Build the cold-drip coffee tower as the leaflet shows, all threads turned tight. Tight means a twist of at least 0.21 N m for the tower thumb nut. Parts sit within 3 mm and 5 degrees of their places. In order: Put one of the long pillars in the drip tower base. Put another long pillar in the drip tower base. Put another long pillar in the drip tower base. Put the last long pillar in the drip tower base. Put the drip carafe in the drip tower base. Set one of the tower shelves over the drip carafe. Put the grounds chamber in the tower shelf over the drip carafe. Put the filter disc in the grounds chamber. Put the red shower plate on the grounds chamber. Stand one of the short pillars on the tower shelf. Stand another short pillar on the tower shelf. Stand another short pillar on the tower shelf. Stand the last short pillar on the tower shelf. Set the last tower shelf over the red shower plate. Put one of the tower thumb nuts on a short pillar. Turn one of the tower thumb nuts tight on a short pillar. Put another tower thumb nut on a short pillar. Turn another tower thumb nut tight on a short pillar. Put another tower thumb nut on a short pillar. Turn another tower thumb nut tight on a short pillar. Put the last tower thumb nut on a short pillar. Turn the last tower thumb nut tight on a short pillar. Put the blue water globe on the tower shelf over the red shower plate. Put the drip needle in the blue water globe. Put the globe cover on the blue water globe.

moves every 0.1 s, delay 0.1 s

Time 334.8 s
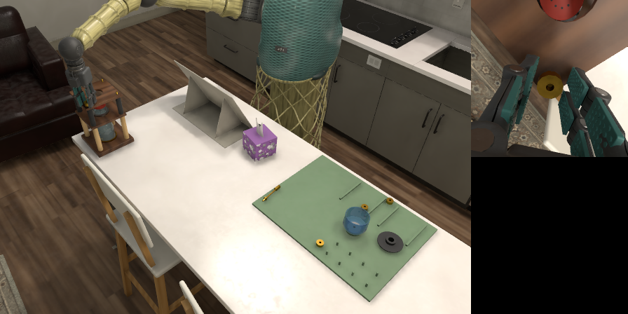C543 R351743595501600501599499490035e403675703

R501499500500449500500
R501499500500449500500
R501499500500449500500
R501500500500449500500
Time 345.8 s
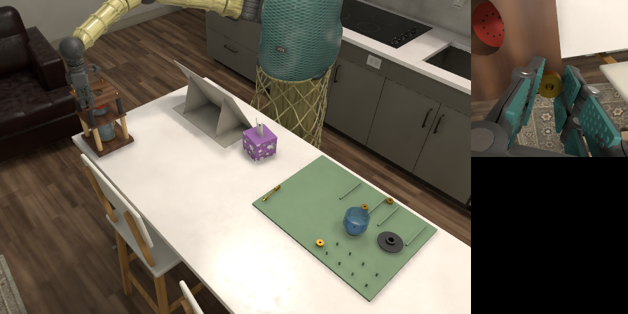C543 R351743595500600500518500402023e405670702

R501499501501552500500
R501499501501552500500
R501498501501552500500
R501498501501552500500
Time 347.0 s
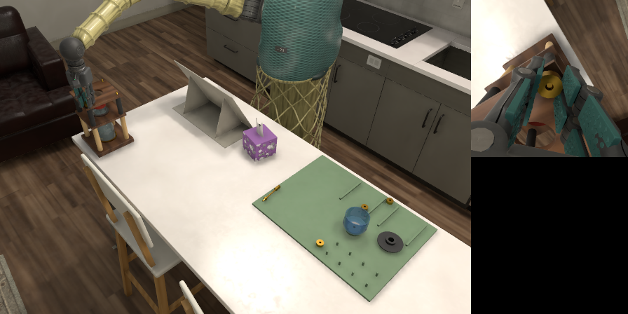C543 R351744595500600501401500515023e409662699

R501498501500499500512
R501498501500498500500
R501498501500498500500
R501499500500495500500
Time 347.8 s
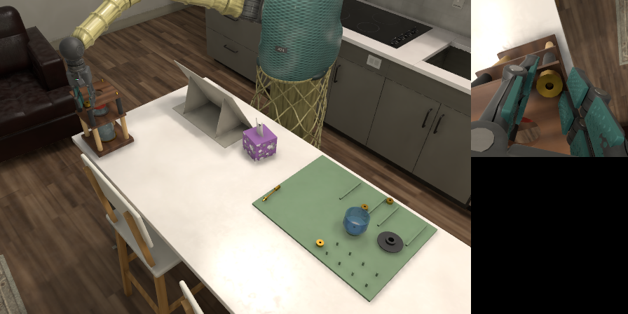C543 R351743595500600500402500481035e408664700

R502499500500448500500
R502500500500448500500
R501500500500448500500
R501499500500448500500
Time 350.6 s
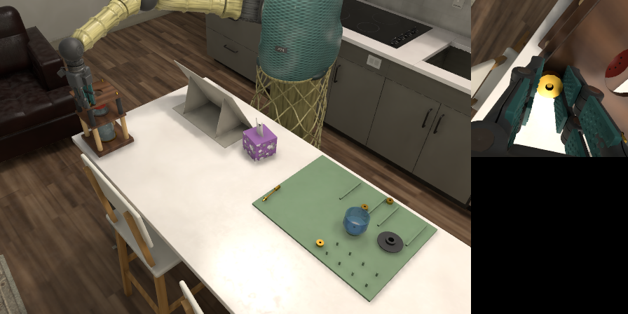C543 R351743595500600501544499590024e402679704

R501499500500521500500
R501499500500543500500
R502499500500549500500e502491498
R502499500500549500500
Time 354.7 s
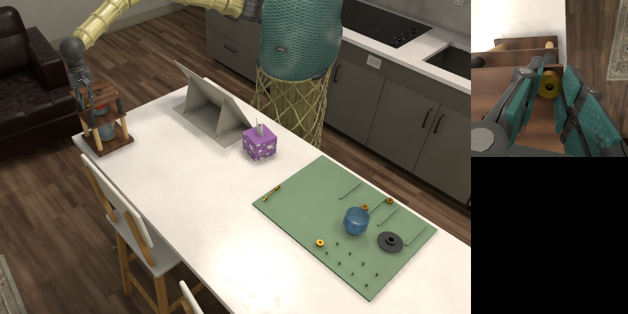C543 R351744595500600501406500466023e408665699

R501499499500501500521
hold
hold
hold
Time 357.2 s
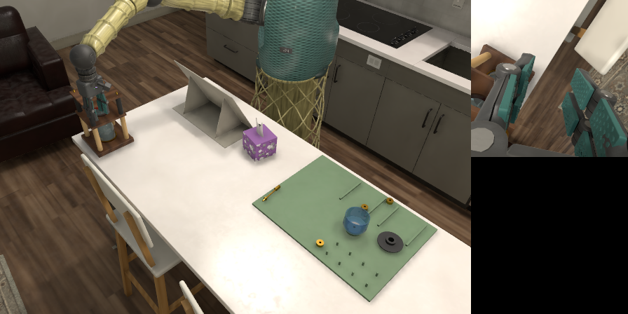C543 R374737564500600500446500416044e415664677

B500500568
B500500573
R502499500 B500500576
B500500579
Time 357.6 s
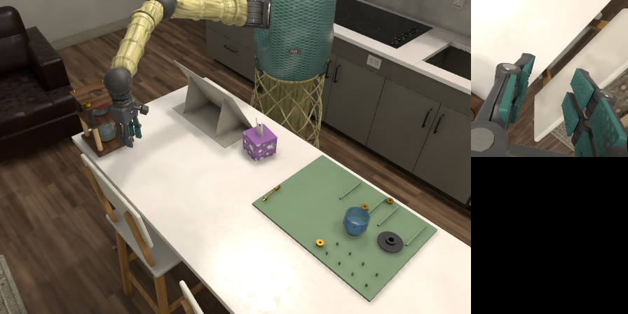C543 R415737525500600500464500407044e431665644

B500500580
R502499501 B500500579
B500500578
B500500576
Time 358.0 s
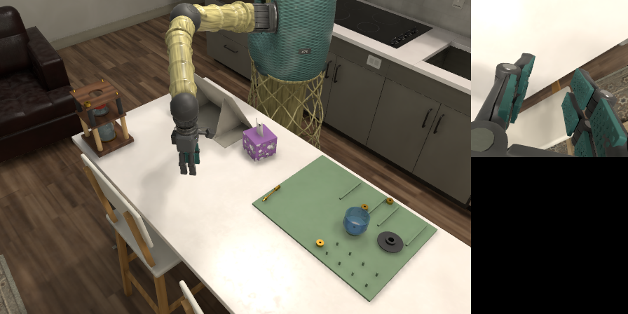C543 R472737492500600500488500401044e459665611

B500500572
B500500567
B500500561
B500500555
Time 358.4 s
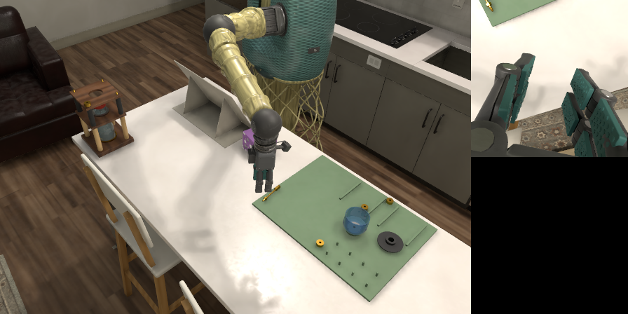C543 R530737475500600500510500401044e491664588

R499499501 B500500548
R499499501 B500500539
B500500530
R498499501 B500500521
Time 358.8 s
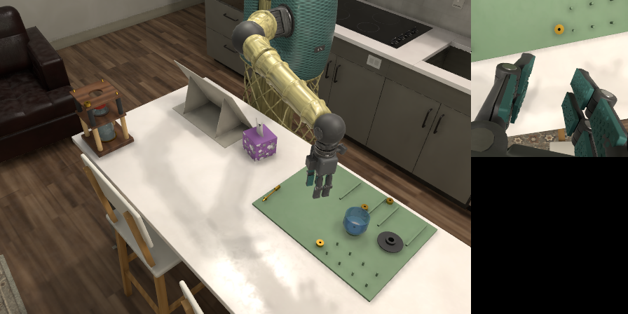C543 R570737470499600500525500403044e514664577

R498499501 B500500512
R497499501
hold
hold
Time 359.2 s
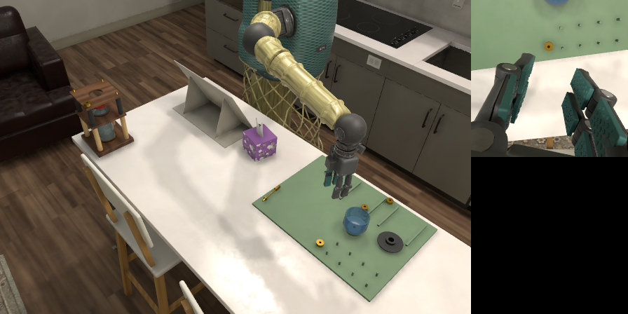C543 R581737470500600500529500404044e521664574

hold
R502499501
hold
hold
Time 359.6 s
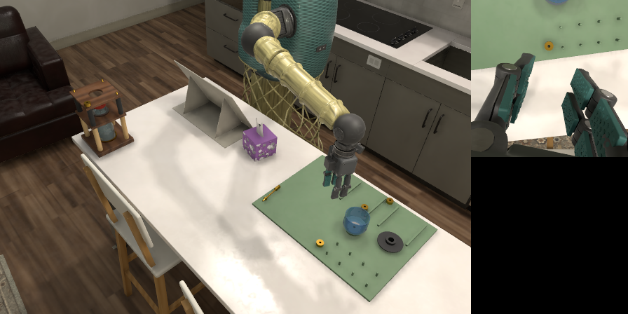C543 R581737470500600500529500404044e520664574

hold
hold
hold
R500507501500491500500
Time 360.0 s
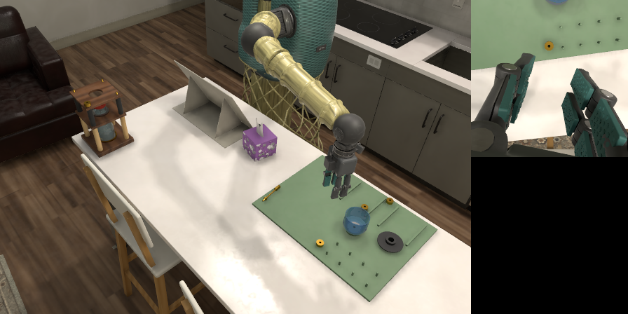C543 R581737470500600500529500404044e520664574

R500517501500480500500
R500527500500469500500
R500534499499460500500
R500537500499456500500
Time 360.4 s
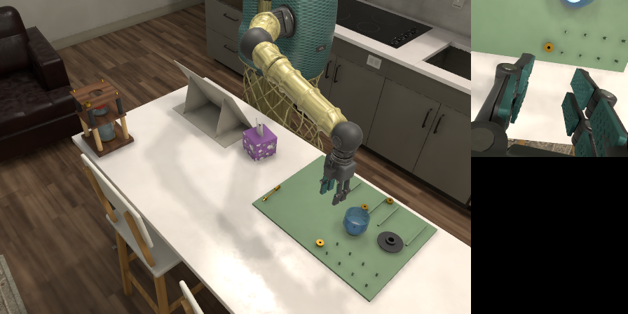C543 R580746470500600500561500421044e519668573

R499537501500455500500
R499537501500455500500
R499538500499455500500
R500538500499455500500
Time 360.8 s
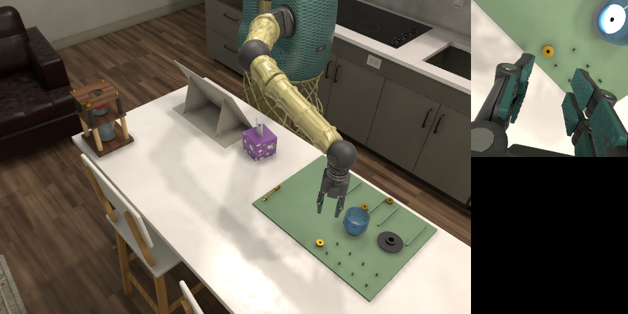C543 R580763470500600500598500478044e518678571

R499537500500455500500
R499537500500455500500
R499537500499456500500
R499534500499460500500
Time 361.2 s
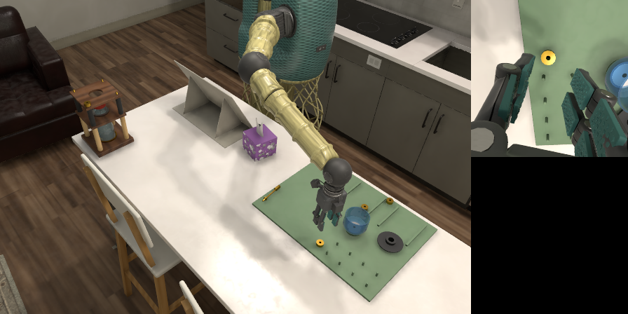C543 R579780470500600501589500545044e518689569

R500528500500465500500
R500521501500473500500
R500513501499482500500
R500505501499492500500
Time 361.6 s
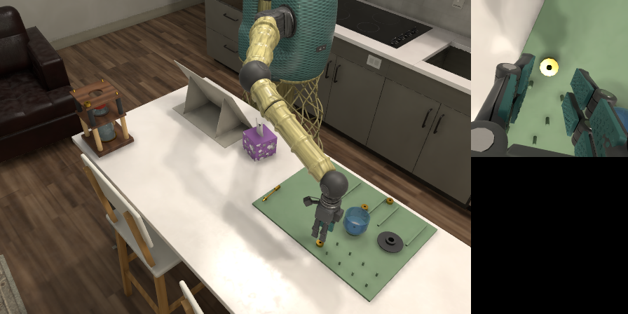C543 R579792470500600501558500581044e519697567

R500501501500498500500
hold
hold
R501509501
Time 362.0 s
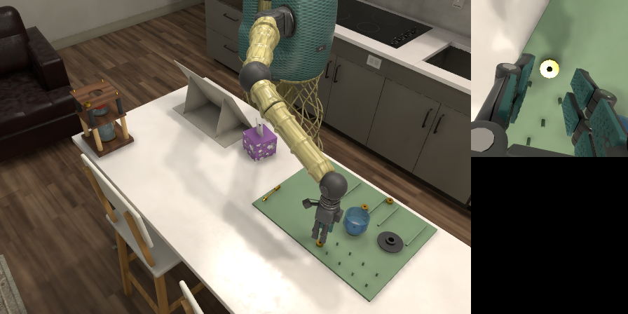C543 R579793469500600500554500584044e519698567

R501519501
R501527500
R501528499
R500524501
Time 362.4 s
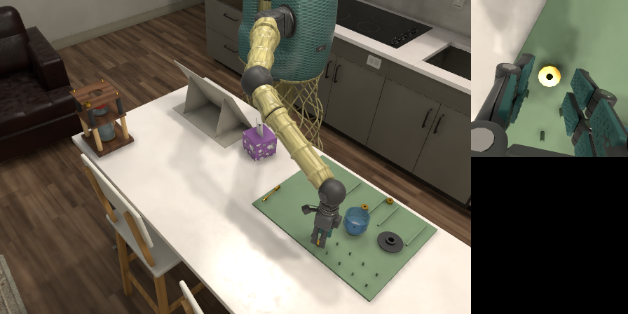C543 R579802469500600501555500584044e521702567

R500515501
R500507501
hold
hold
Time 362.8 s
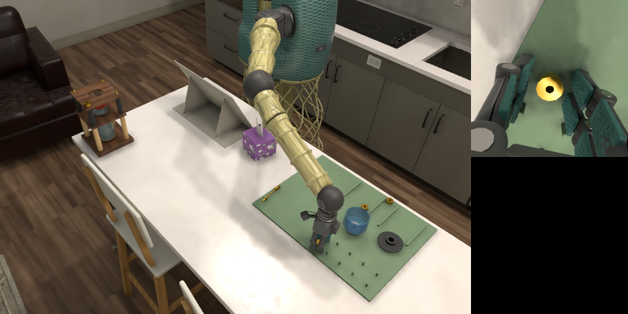C543 R579808470500600500555500584044e522706566

R500499500499500500460
R500499500500500500460
R500499501500500500460
R501499501
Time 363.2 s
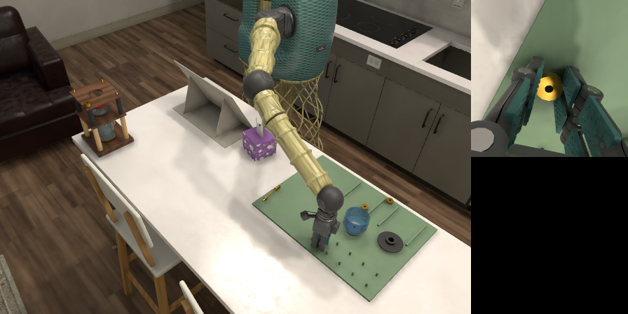C543 R579808469500600500555500584023e522706566

hold
hold
R500486501
R500472501500498500500
R499460504500490500500
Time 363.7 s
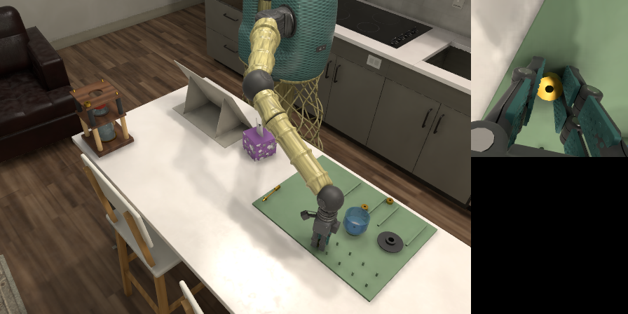C543 R579807469500600500555500584022e521705566

R497457509500480500500
R495458512501469500500
R494463514501460500500
R493465515501456500500
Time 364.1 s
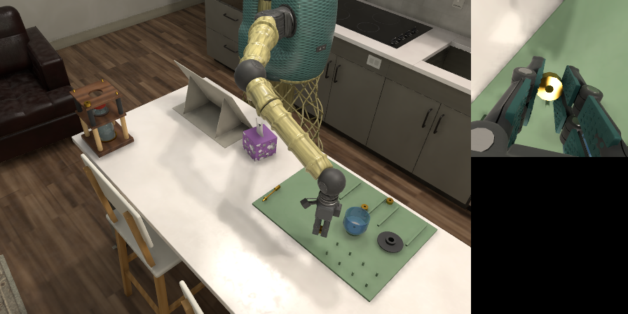C543 R577789472500600500528500596022e513695569

R493465516500456500500
R493464516500456500500
R492464516501455500500
R493465516501455501500
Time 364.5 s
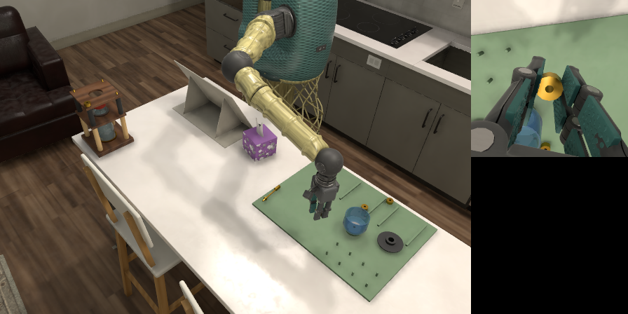C543 R574773479500600499462501592022e502689572

R493465515500456501500
R493465515501456500500
R493464516501455500500
R493464516500455500500
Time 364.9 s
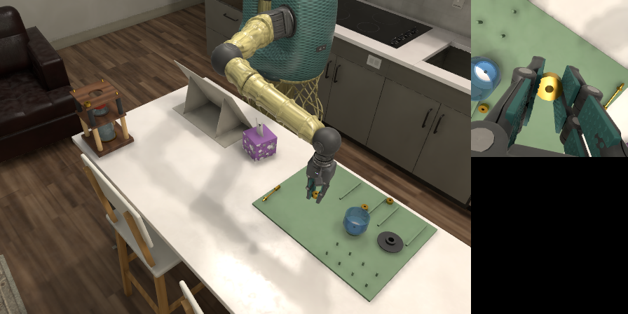C543 R571758485500600500412500548022e493684577

R494465515500456500500
R494468514501460500500
R495472512501466500500
R496480509500475500500
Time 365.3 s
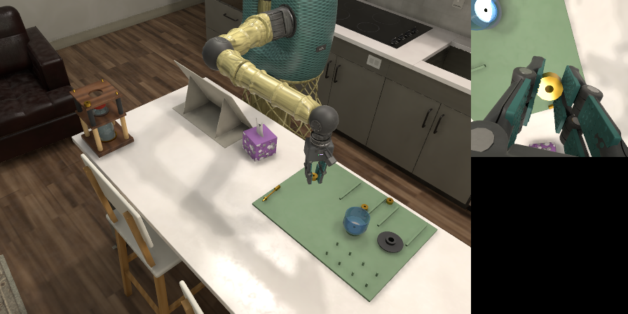C543 R567743492500600500401500484022e486680581

R498487506500483500500
R500493503500491500500
hold
hold
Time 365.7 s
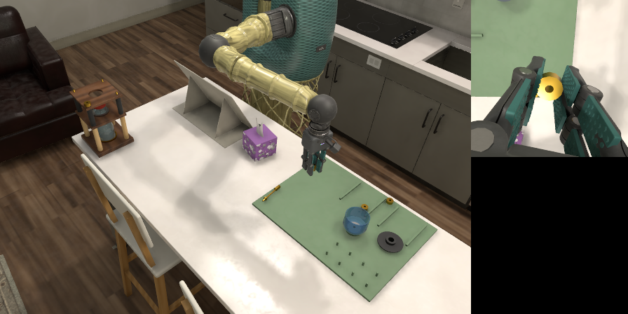C543 R566736494500600500410500457022e483679582

hold
hold
B500500495
B500500487
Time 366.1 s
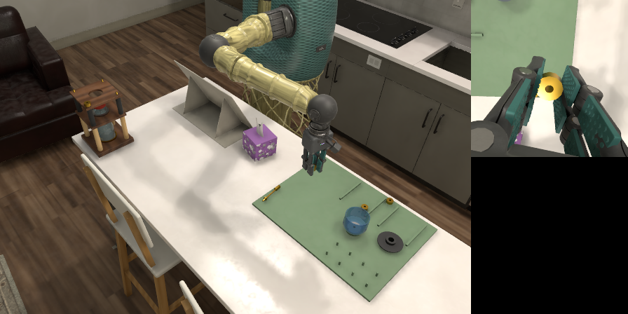C543 R566737494500600500410500457022e483679582

B500500478
R498499501 B500500469
R498499501 B500500460
R498499502 B500500453
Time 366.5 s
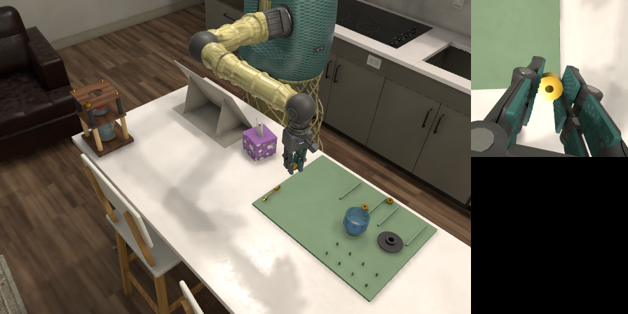C543 R546737496500600500407500464022e473679589

B500500446
B500500439
R500498501500501500500 B500500433
B500500428
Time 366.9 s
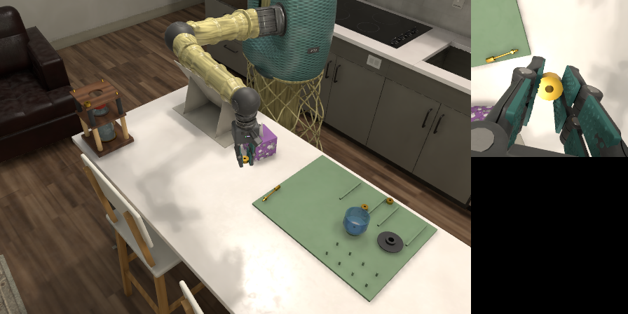C543 R504737505500600500402500481022e449679608

R500499501 B500500424
R500499502 B500500422
B500500421
B500500420
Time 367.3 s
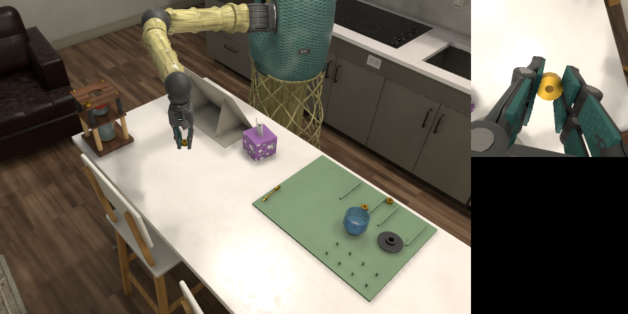C543 R451737530500600500400500505022e422679642

B500500421
B500500423
B500500425
B500500429
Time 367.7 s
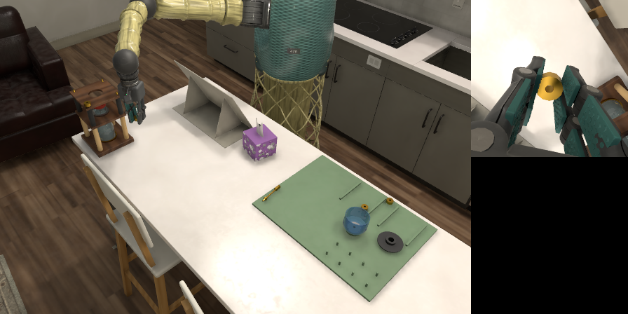C543 R404737566501600500404500529022e403679682

B500500434
R502499499 B500500439
B500500446
B500500454
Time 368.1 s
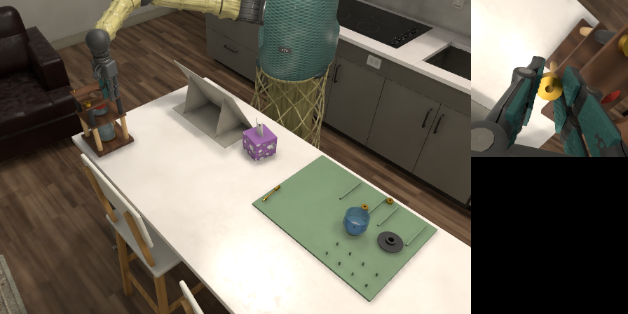C543 R373737604501600500412501547022e395680719

R503498498 B500500462
B500500470
B500500478
R502499498501499500500 B500500488
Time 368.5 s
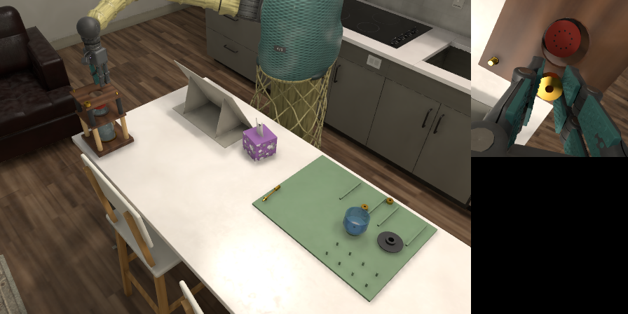C543 R360737627500600500418501557022e394679742

R503499497
hold
hold
hold
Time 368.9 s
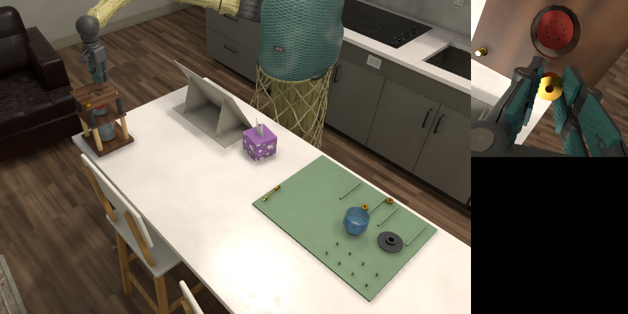C543 R359737629500600501418500557022e394679745

hold
R500500501
hold
hold
